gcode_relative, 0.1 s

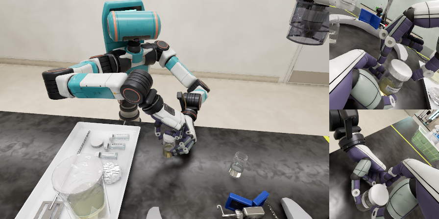R 648 -234 91, 0 -1 -100, 64 77 0, 53, tips 15 13 122, 23 82 123, 7 82 123, -8 31 78, -18 32 70. L 647 -231 36, -9 -90 -43, -100 10 0, 37, tips 15 -18 122, 24 -69 123, 7 -70 123, -8 -29 64, -17 -31 56. Camera 996 -593 557, -59 55 -58, 66 75 4

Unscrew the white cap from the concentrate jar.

T1 G91 G1 X-0.3 Y0.4 Z0.4 A0.4 B0.0 C-10.4 S54.0
T2 G91 G1 X0.0 Y0.0 Z0.0 A0.0 B0.0 C0.0 S22.1
